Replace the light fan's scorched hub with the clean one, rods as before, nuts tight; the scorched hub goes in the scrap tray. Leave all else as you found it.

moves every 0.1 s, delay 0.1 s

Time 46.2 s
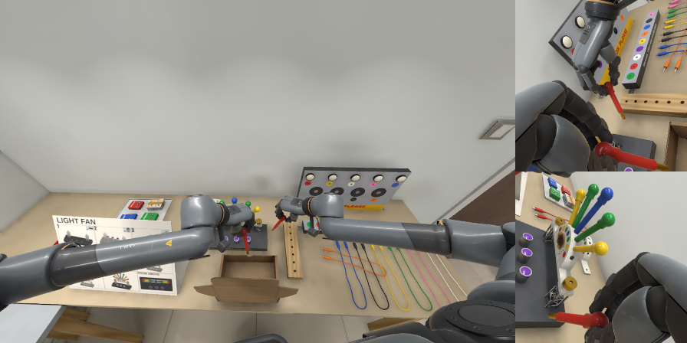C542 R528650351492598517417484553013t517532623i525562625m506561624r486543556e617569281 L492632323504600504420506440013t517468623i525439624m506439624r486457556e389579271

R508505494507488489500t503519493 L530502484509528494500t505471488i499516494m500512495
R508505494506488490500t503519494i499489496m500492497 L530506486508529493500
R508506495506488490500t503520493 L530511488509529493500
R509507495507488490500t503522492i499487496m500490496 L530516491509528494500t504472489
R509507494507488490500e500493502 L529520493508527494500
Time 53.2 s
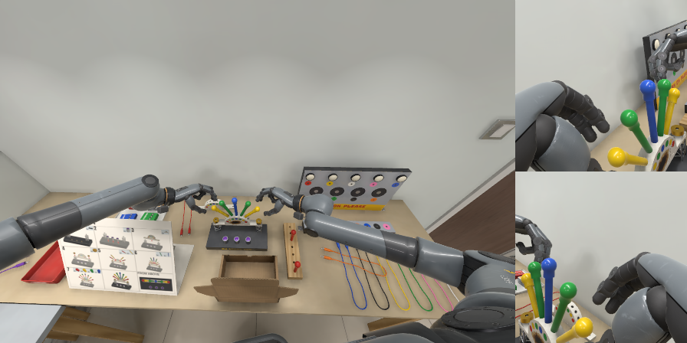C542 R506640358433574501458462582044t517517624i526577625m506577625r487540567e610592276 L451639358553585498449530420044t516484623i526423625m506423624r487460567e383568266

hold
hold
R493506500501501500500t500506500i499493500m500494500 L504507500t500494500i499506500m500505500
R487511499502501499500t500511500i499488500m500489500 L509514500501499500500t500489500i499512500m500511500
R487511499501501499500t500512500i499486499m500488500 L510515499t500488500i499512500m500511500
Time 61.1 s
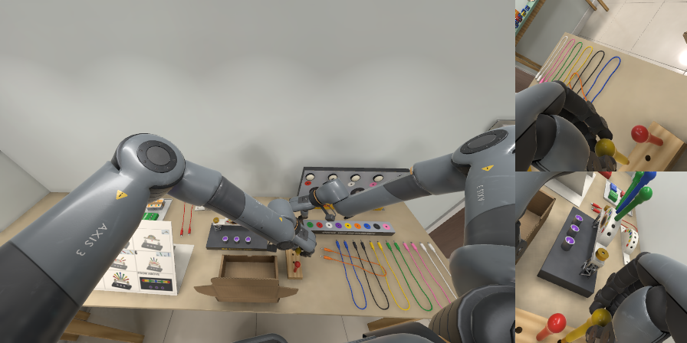C542 R539658354500600500404500527009t517534622i525561624m506558624r486542556e599544306 L537658321494598516405490528012t516467623i525437625m506442623r486457557e456547303

Rt504520492m500494497
Ri499484493
Lt504480493i498519493
Rt504522492i499483493m500493497
Rt504524490i499482492m500492496
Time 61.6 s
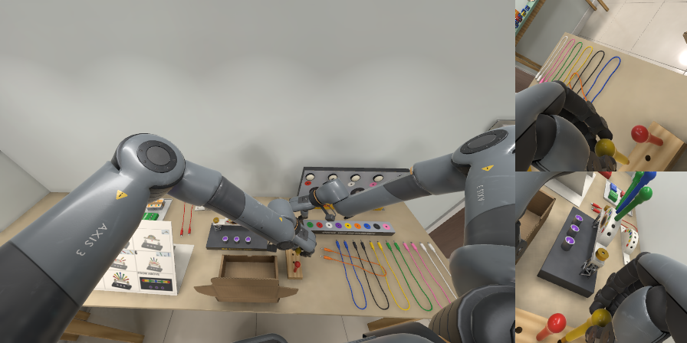C542 R539658354500600500404500527009t517534622i525561624m506558623r486542556e599544306 L537658321494598516405490528012t516467623i525437625m506442623r486457557e456547303

Rt504526489i498481492m500491496 L500499500
Rt504527489i498480492m500490496 L500492500499499500500
L500484500498497501500e501486499
L500486501496491503500e505485498
Rt504525490m500491496 L501494501492485505500e506494498
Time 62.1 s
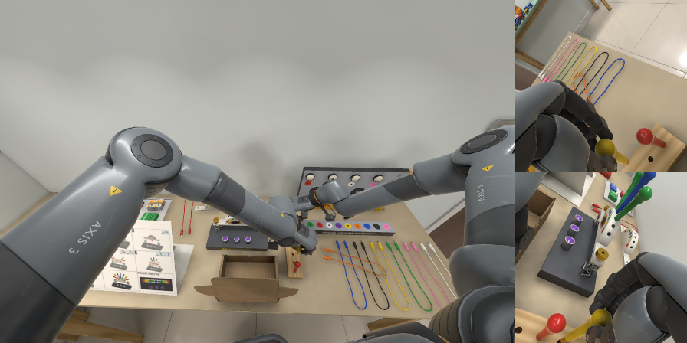C542 R539658354500600500404500527009t517534622i525561624m506558624r486542556e599544306 L537653321492599513403489522012t517467623i525437625m506442623r486457557e457542303

Rt504523492i499482493m500492497 L502499502489481507500e508503499
Rt504521492i499483493m500493497 L502501503488479508500
R500500500t504520493i499483494 L501501503487477509500
Rt503519493i499484494m500494497 L501501503487476509500
Rt503518494m500495498 L501501502487477508500e512505498
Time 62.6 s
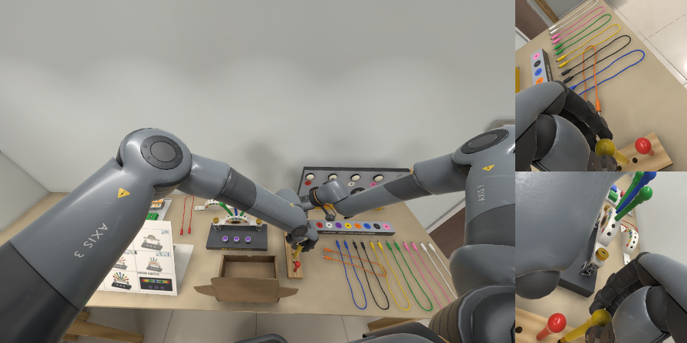C542 R539658354500600500404500527009t517533623i525561624m506558624r486542556e599544305 L537653321477596483404475487012t517467623i525437625m506442623r486457557e461545302

Rt503517495i499486495 L501501502487478508500
Rt503516495m500496498 L500502502489480507500
Rt503516495 L500503502491483506500
Rt503515495i499487495 L500507501494488505500
Rm500497499 L500512500496492503500e500517499
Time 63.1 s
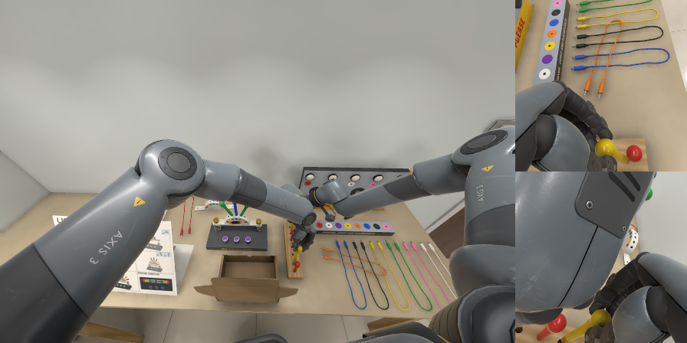C542 R539658354500600500404500527010t517533623i525560624m506558624r486542556e599544305 L537655322476587457417459462012t517467623i525437625m506442623r486457557e466549301

Rt502516495i499486495m500496499 L500511500e496517501
Rt502518494i499485494m500495498 Le498506500
Lm500503499
hold
Ri499486495 L500501499500500500500
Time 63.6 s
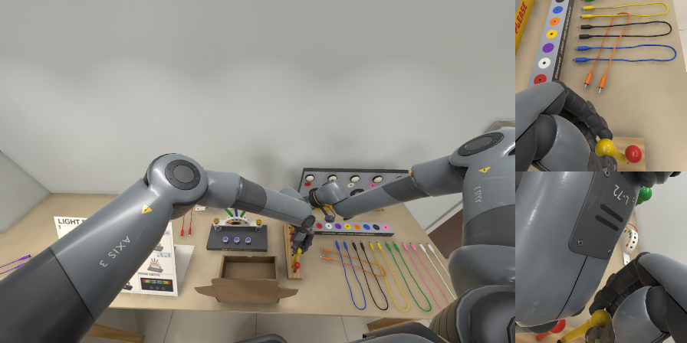C542 R539660354500600500404500527010t516533623i525560624m506558624r486542556e599545306 L537660322477586455419457460012t517467623i525437625m506442624r486457557e465555302

hold
Lt503481494m500504498
hold
Rt503517495m500496498
hold
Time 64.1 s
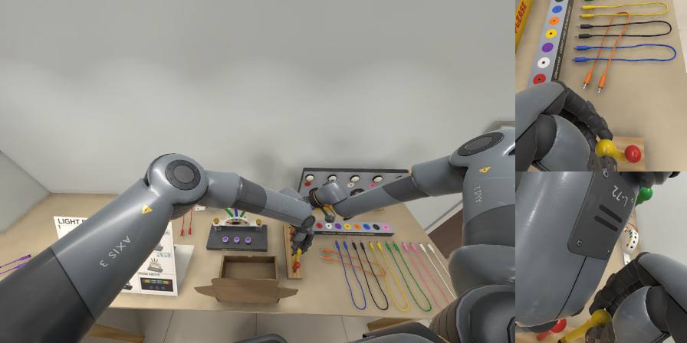C542 R539660354500600500404500527010t516533623i525560624m506558624r486542556e599545306 L537660322477586455419457460012t516468623i525437625m506442624r486457557e465555302

hold
Lt503481494i499517494m500503499
Rt503515495i499487495
Lm500502499
Lt503482494i499516494
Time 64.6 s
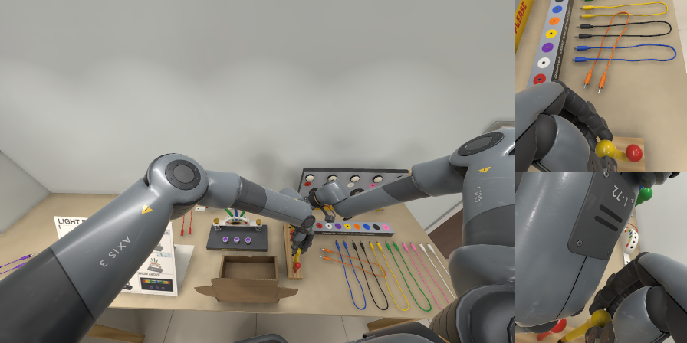C542 R539660354500600500404500527010t517533623i525560624m506558624r486542556e599545306 L537660322477586455419457460013t516468623i525438625m506441624r486457557e465555302

Rm500497499
Lt503483494
hold
Lt504482494
Lt504481493i499517493m500504498
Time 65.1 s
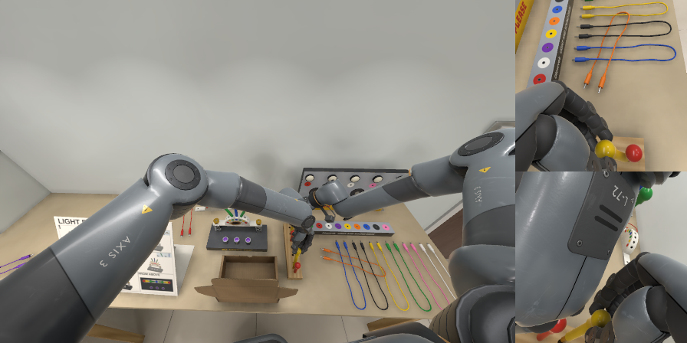C542 R539660354500600500404500527010t517533623i525560624m506558624r486542556e599545306 L537660322477586455419457460013t516468623i525438625m506441624r486457557e465555302

Lt504480493m500505498
Lt504479493
Lt504478492i499518493
Lt504477492m500505498
hold
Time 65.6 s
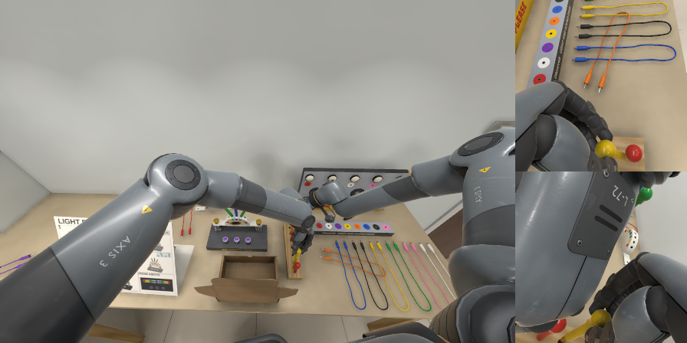C542 R539660354500600500404500527010t517533623i525560624m506558624r486542556e599545306 L537660322477586455419457460012t516468623i525438624m506442624r486457557e465555302

hold
hold
Lt504479492m500503498
hold
hold
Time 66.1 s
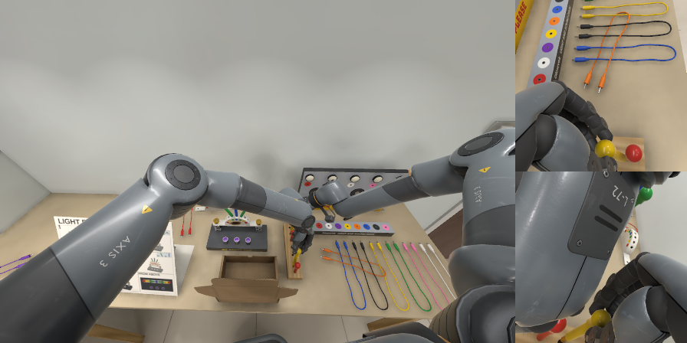C542 R539660354500600500404500527010t517533623i525560624m506558624r486542556e599545306 L537660322477586455419457460012t516468623i525438624m506441624r486457557e465555302

hold
hold
Lt504477491i498519492m500505498
hold
hold
L499502500499500499500
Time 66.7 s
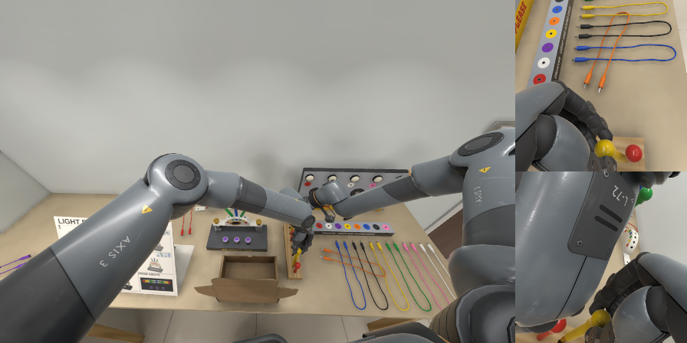C542 R539660354500600500404500527010t517533623i525560624m506558624r486542556e599545306 L537660322477586455419457460012t516468623i525437624m506441624r486457557e465555302

L498505500499500497500
L498507500499500497500e490511501
L499506500e493514501
L500505500e496511500
L500505500e498510500
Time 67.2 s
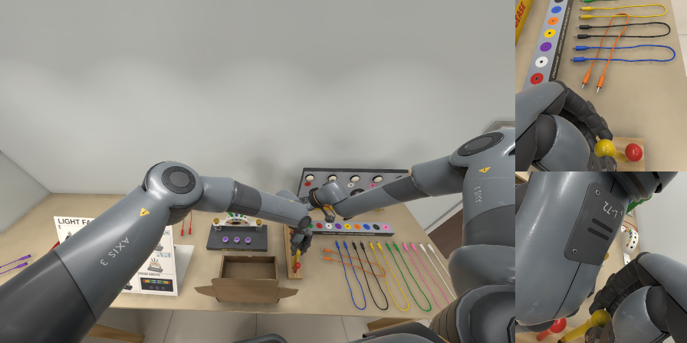C542 R539660354500600500404500527010t517533623i525560624m506558624r486542556e599545306 L537662322480586454417459461012t516468622i525437625m506441624r486457557e462560302

L500505500e498510500
L500505500e497508499
Le499506500
L500501500
hold
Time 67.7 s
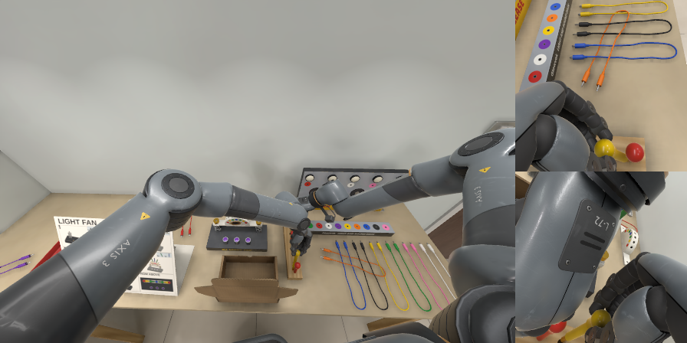C542 R539660354500600500404500527010t517533623i525560624m506558624r486542556e599545306 L537664322480586454417459461012t516467622i525437624m506441624r486457557e461563302

hold
hold
hold
hold
hold
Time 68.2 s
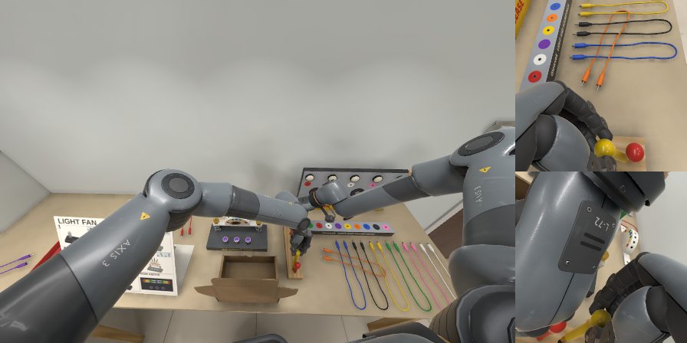C542 R539660354500600500404500527010t517533623i525560624m506558624r486542556e599545306 L537664322479586454417459461012t516467622i525437625m506441624r486457557e461564302

hold
hold
hold
hold
hold
hold
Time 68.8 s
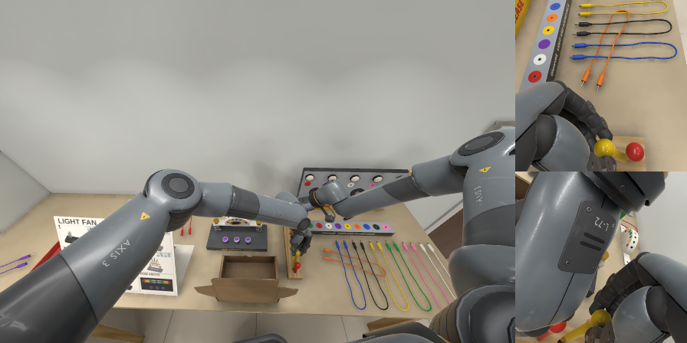C542 R539660354500600500404500527010t517533623i525560624m506558624r486542556e599545306 L537664322479586454417459461012t516467622i525437625m506441624r486457557e461564302

hold
hold
Lt505478492i498521491m500506498
hold
hold
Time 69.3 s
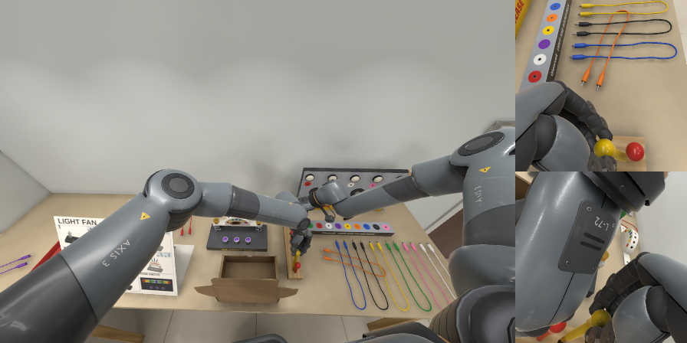C542 R539660354500600500404500527010t517533623i525560624m506558624r486542556e599545306 L537664322479586454417459461012t517467622i525437624m506442624r486457557e461564302

hold
hold
Lt503479493i498520492m500504498
hold
hold
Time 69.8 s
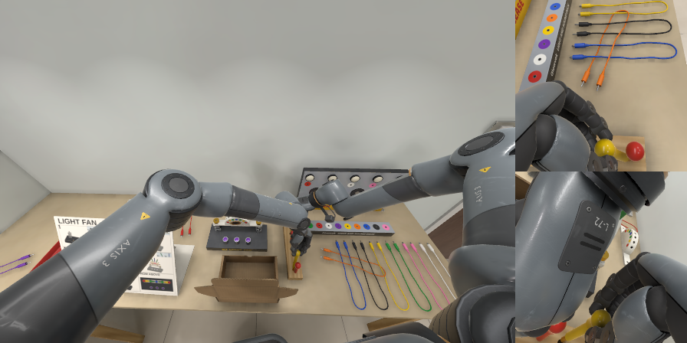C542 R539660354500600500404500527010t517533623i525560624m506558624r486542556e599545306 L537664322479586454417459461012t517468623i525437624m506442624r486457557e461564302

hold
Lt503480493i498519492m500503498
hold
Lt503481494i499518493m500503499
Lt504480493i498519493m500504498
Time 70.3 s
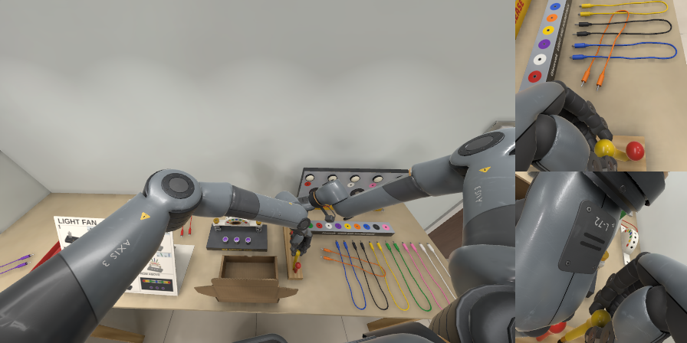C542 R539660354500600500404500527010t517533623i525560624m506558624r486542556e599545306 L537664322479586454417459461012t516468623i525438624m506441624r486457557e461564302

hold
hold
hold
hold
hold
hold
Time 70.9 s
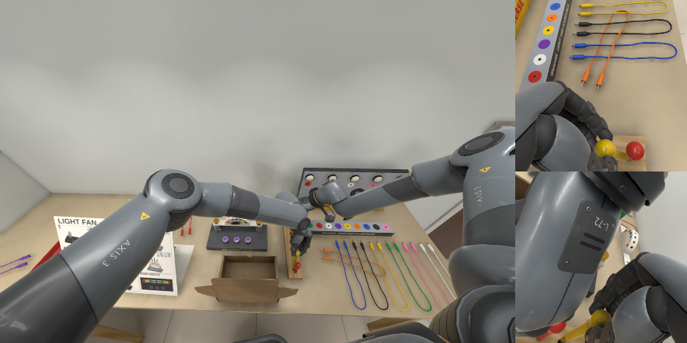C542 R539660354500600500404500527010t517533623i525560624m506558624r486542556e599545306 L537664322479586454417459461012t517468623i525438625m506442624r486457557e461564302

R500494501500500501500
R500491502500501502500
R500501501
R500513500499501501500
R500512500
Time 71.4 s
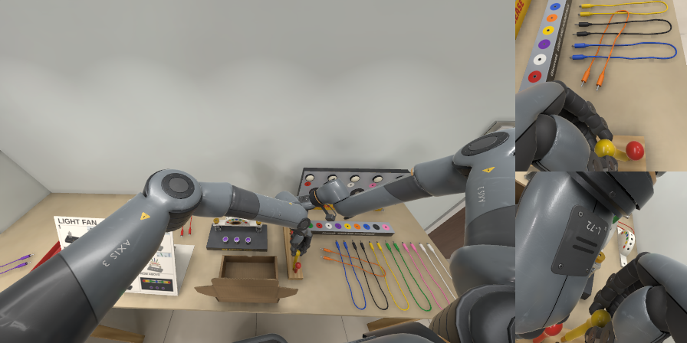C542 R539660355498600499404498528010t517533623i525560624m506558624r486542556e599547306 L537664322480586454417459461012t517468623i525438625m506442624r486457557e461564302

hold
hold
hold
hold
Lt502480493m500503499
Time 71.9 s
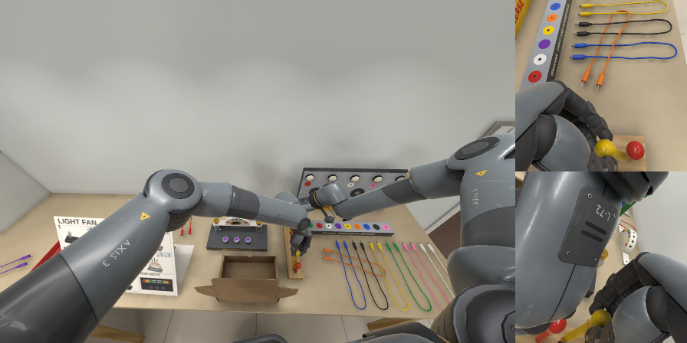C542 R539661355497600499404498528010t517533623i525560624m506558624r486542556e599548306 L537664322480586454417459461012t517468623i525438625m506442624r486457557e461564302

hold
hold
hold
hold
hold
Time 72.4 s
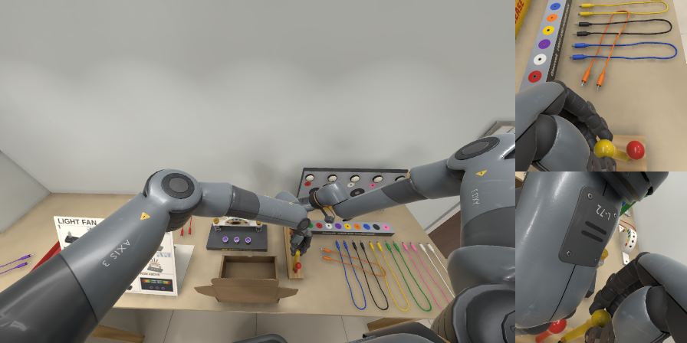C542 R539661355497600499404498528010t517533623i525560624m506558624r486542556e599548306 L537664322479586454417459461012t515468623i525438625m506441624r486457557e461563302

Lt504482494i499518493
hold
hold
hold
hold
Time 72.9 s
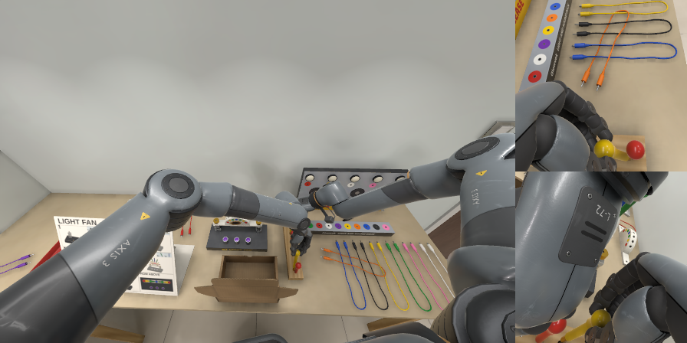C542 R539661355497600499404498528010t517533623i525560624m506558624r486542556e599547306 L537664322479586454417459461012t516468623i525438625m506441624r486457557e461563302

hold
hold
hold
hold
hold
hold
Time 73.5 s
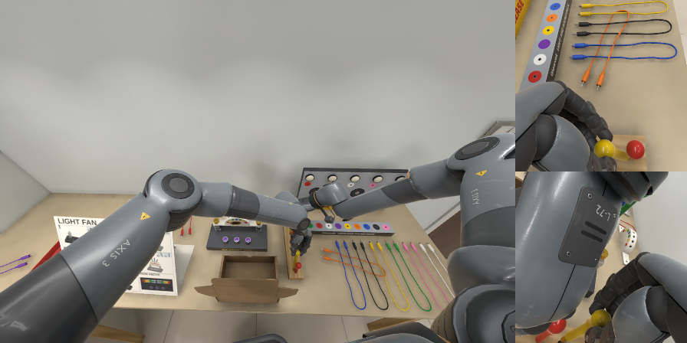C542 R539661355497600499404498528010t517533623i525560624m506558624r486542556e599548306 L537664322479586454417459461012t516468623i525438625m506441624r486457557e461564302

hold
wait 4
Lt505482494
hold
hold
hold
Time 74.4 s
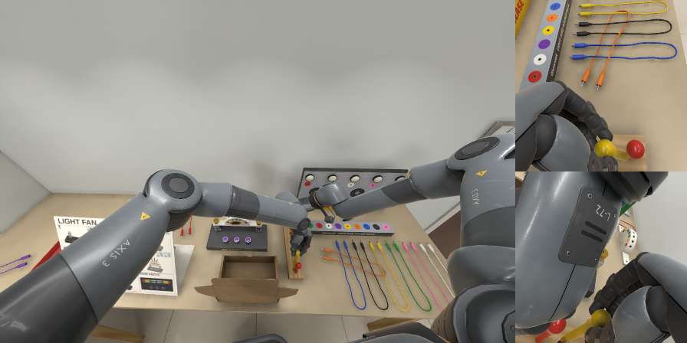C542 R539661355497600499404498528010t517533623i525560624m506558624r486542556e599548306 L537664322479586454417459461012t517468623i525438625m506441624r486457557e461563302

hold
hold
hold
Lt502481494m500505498
hold
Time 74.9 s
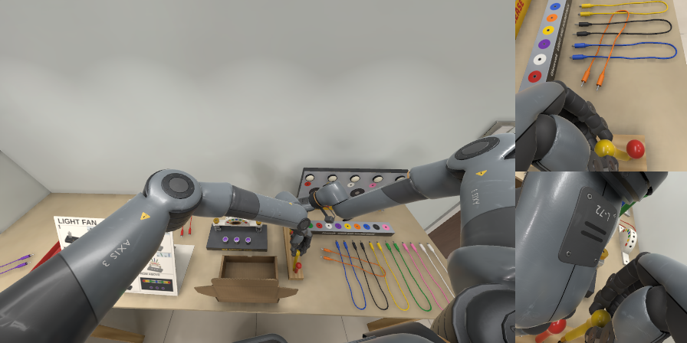C542 R539661355497600499404498528010t517533623i525560624m506558624r486542556e599547306 L537664322479586454417459461012t518468623i525438625m506441624r486457557e461564302

hold
hold
hold
Lt503482494i499517493m500503498
hold
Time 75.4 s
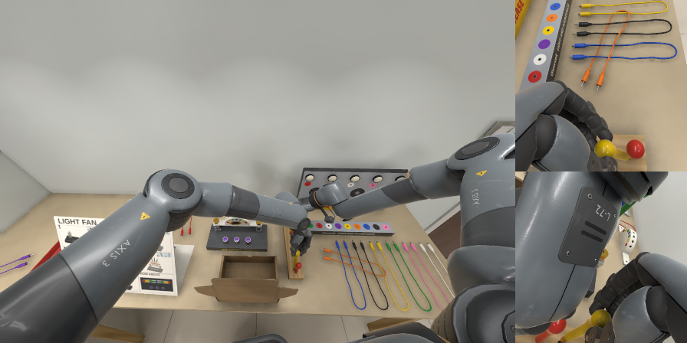C542 R539661355497600499404498528010t517533623i525560624m506558624r486542556e599548306 L537664322480586454417459461012t517469623i525438624m506442624r486457557e461564302

hold
Lt503481493m500504498
hold
Lt503479493i499518493m500505498
Lt504478493
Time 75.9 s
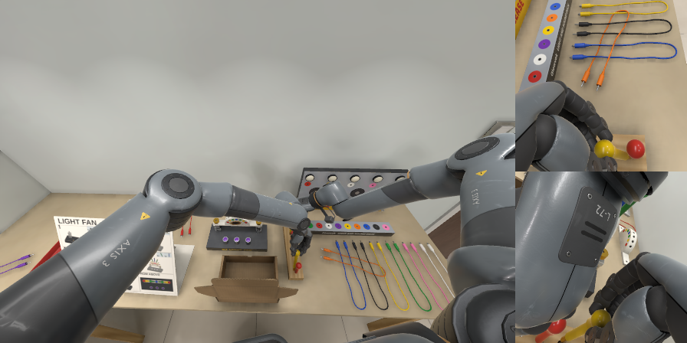C542 R539661355497600499404498528010t517533623i525560624m506558624r486542556e599548306 L537664322480586454417459461012t516468623i525438624m506441624r486457557e461563302

Lt504477492m500506497
Lt504478492
R500501498502500499500
R501503495505500498500 Lt504479493m500504498
R501504496505500498500
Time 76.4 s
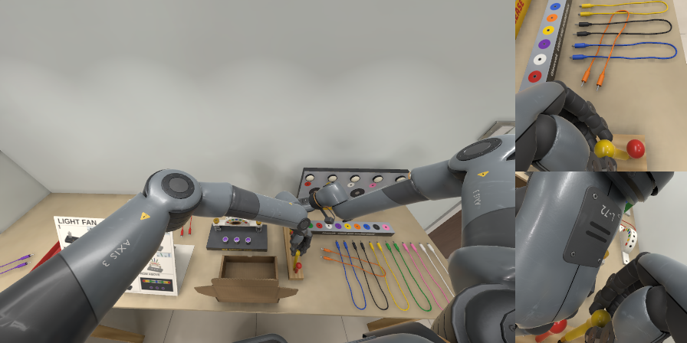C542 R539662354499600502404498528010t517533623i525560624m506558624r486542556e601549304 L537664322480586454417459461012t516468623i525438624m506442624r486457557e461563301

R501504499
R499505500
R499506500 Lt504480493
hold
R500501500
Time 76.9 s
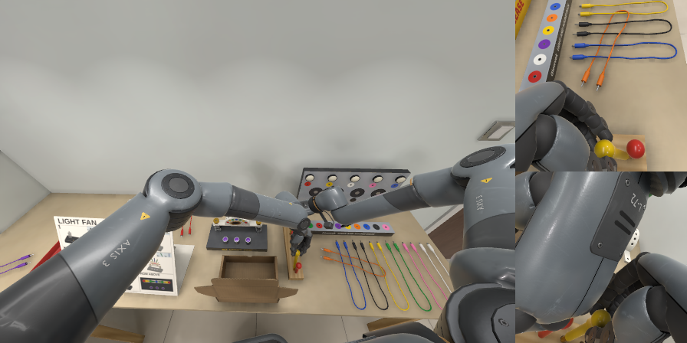C542 R540665354500600504404499528010t517533623i525560624m506558624r486542556e602551303 L537664322480586454417459461012t516469623i525438624m506442624r486457557e461563301

hold
hold
hold
hold
hold
hold
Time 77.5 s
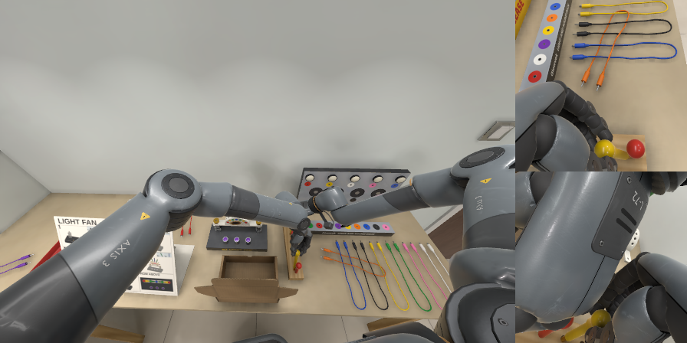C542 R540665354500600504404498528010t517533623i525560624m506558624r486542556e602551303 L537664322480586454417459461012t516469623i525438624m506442624r486457557e461563302

hold
hold
hold
hold
hold
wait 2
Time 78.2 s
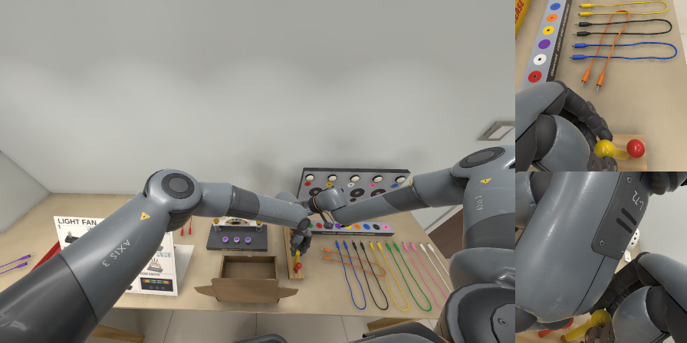C542 R540665354500600504404498528010t517533623i525560624m506558624r486542556e602551304 L537664322479586454417459461012t516469623i525438624m506442624r486457557e461564302

hold
hold
hold
hold
hold
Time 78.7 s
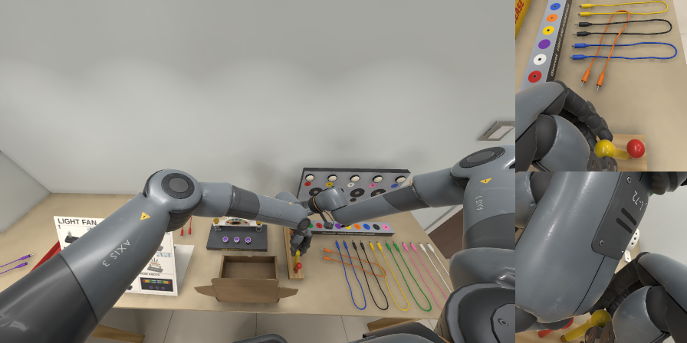C542 R540665354500600504404498528010t517533623i525560624m506558624r486542556e602551304 L537664322479586454417459461012t516469623i525438624m506442624r486457557e461564302

hold
hold
hold
hold
hold
